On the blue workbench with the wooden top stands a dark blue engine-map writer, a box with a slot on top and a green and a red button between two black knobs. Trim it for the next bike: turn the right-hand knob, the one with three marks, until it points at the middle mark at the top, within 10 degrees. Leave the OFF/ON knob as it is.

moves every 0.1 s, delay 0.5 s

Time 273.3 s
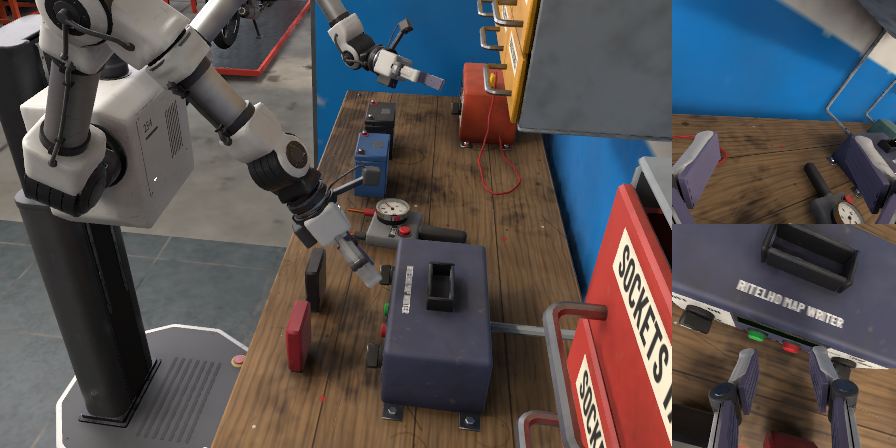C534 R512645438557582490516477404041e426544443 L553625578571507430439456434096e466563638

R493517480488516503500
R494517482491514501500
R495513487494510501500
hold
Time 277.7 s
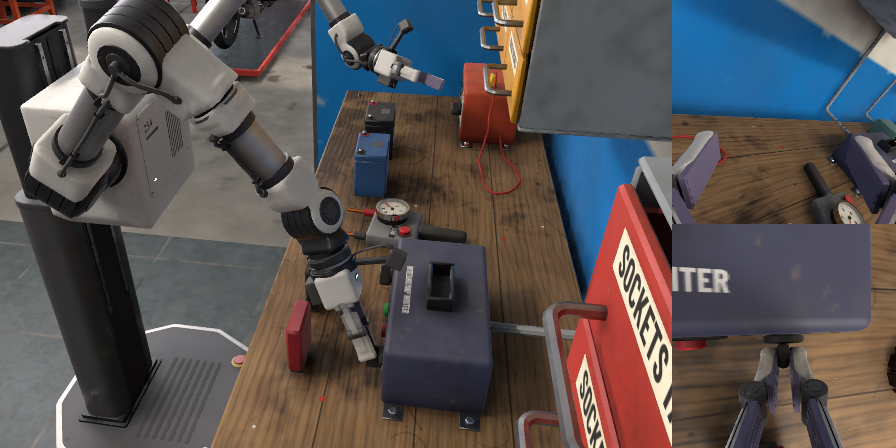C534 R512664417536589472485475404009e440556434 L553625578571507430439456434096e465563639

hold
hold
hold
R498500500500500500531
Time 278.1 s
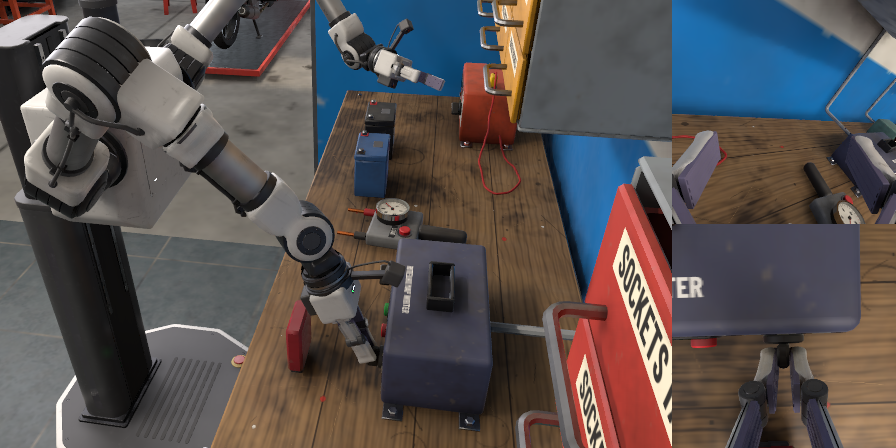C534 R512664416540591493485500401009e432560421 L553625578571507430439456434096e465563639

hold
hold
R499499500
hold
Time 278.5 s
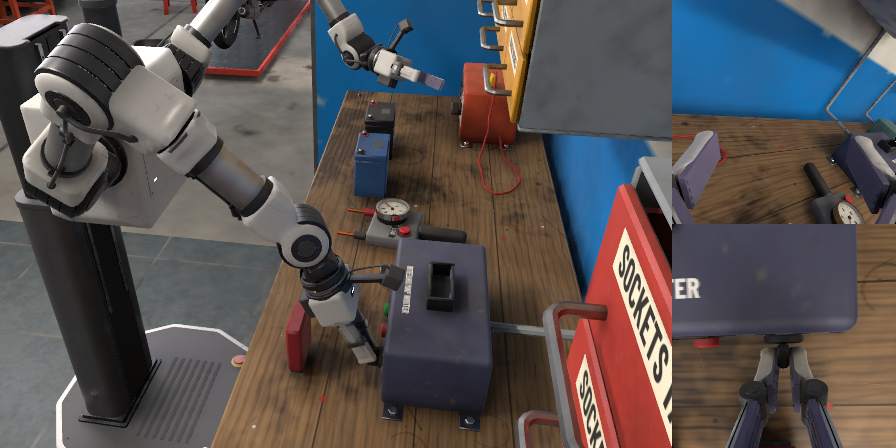C534 R512664416541591496485502401009e431561419 L553625578571507430439456434096e465563639

hold
R496494500
R492486501
R487474501
